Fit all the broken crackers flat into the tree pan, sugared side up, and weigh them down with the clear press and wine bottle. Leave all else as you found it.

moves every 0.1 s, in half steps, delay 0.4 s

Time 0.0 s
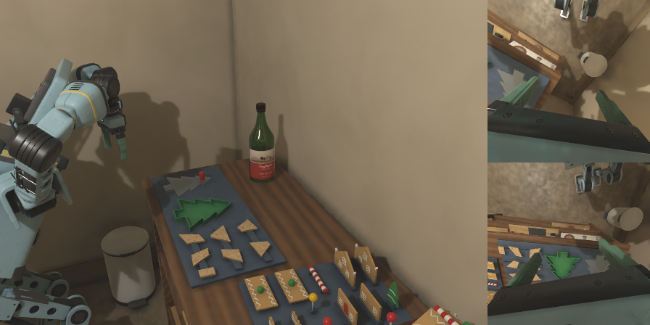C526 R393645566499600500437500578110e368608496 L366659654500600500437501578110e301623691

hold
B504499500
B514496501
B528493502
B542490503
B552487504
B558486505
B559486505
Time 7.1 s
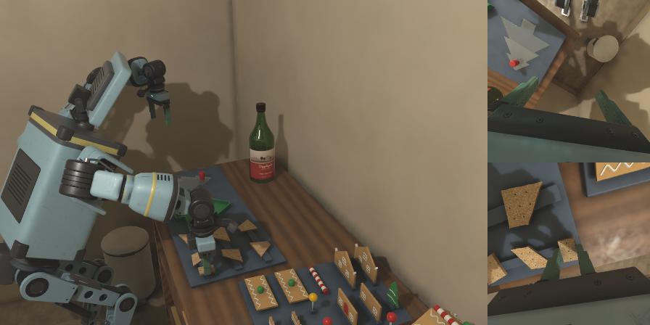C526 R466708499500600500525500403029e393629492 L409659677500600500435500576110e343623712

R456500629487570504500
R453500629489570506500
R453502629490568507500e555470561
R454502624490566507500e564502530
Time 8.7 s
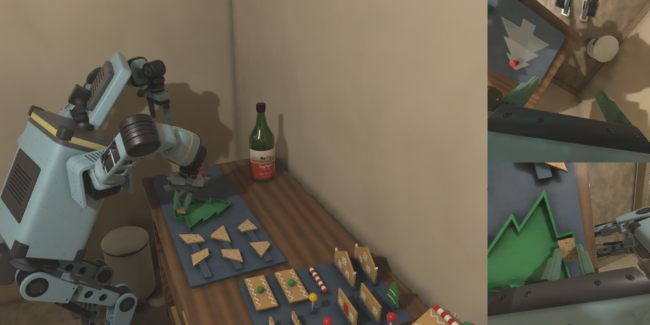C526 R437706577471595489411469467029e426613524 L409659677500600500435501576110e343623712

R500502500
R497504500
R497510500
R497514500501502501500
R500518500
R500516500
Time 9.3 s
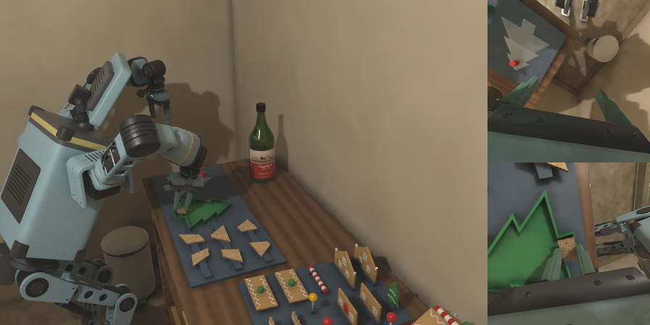C526 R437706577471595489411469467029e426613523 L409659677500600500435501576110e343623712

R500512500
R500506500500500500506
hold
hold
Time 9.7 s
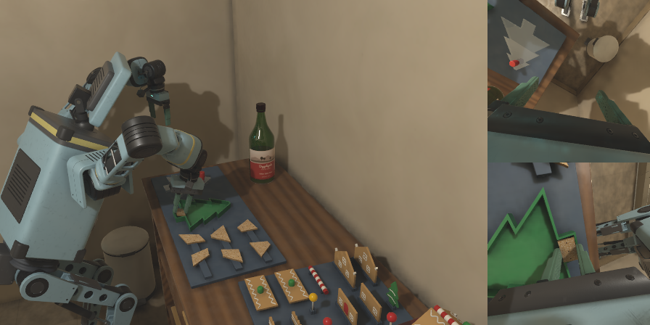C526 R437709577470595490411468467029e427614523 L409659677500600500435501576110e343623712

hold
R500492500
R500482500
R503464500
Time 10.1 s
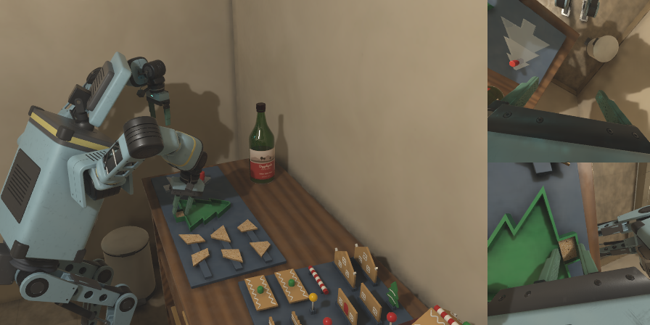C526 R437710577470595490411468467035e428615524 L409659677500600500435501576110e343623712

R507450496500500497535
R528458475503500492500
R553474451504502487500
R579492427506504483500
R598502411506506477500
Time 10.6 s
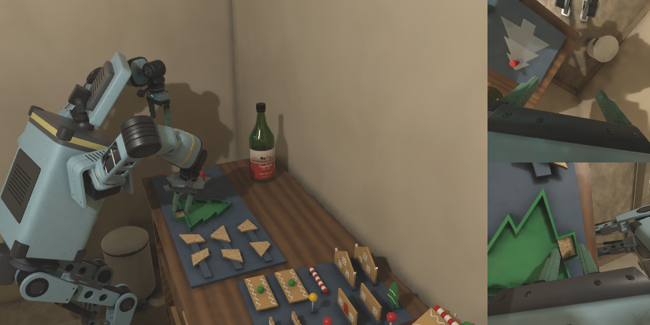C526 R437708577470595490411468467035e426614523 L409659677500600500435501576110e343623712

R605516404506506475500
R604526406506506475500
R588530418506504477500e493530467
R568530438501502482500e499526476
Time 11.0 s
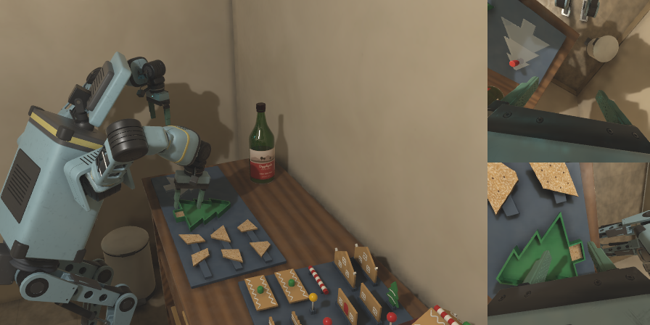C526 R447700568478597494408477468070e418614515 L409659677500600499435501576110e343623712

R540520463500502489500
R517508486
hold
hold
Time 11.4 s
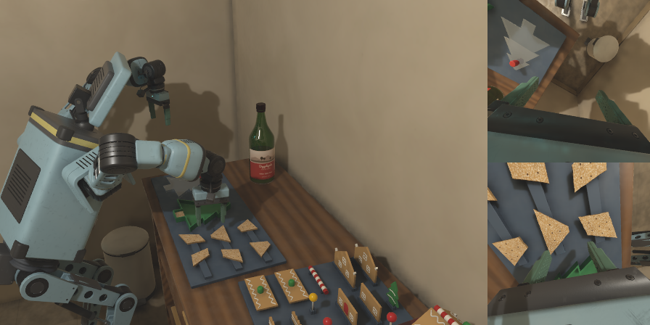C526 R468705549495600500404495471070e414620506 L409659677500600500435501576110e343623712

hold
hold
hold
R497502500
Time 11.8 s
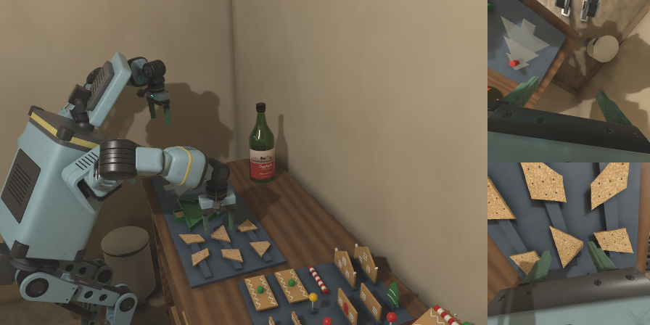C526 R474707544500600500404500472070e415622505 L409659677500600500435501576110e343623712

R497508500
R497514500
R497520500
R499516501
R500510500
R500504500
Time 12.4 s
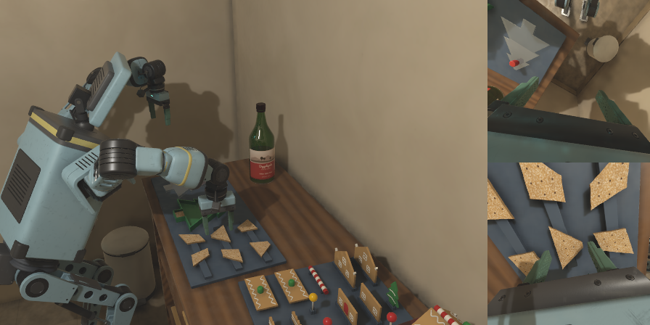C526 R473708544500600500404500472070e415622505 L409659677500600500435501576110e343623712

hold
hold
R500500500500500500481
hold
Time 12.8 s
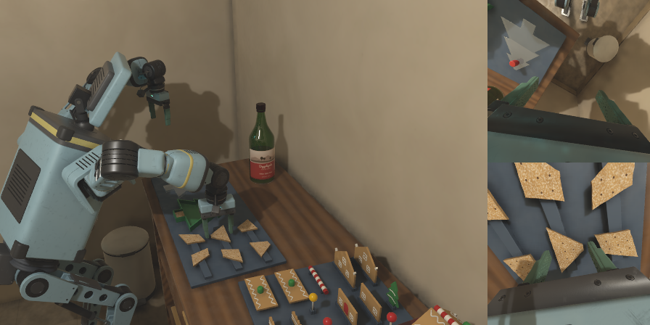C526 R473711544500600500404500472070e416623505 L409659677500600500435500576110e343623712

hold
hold
hold
hold
R500494500
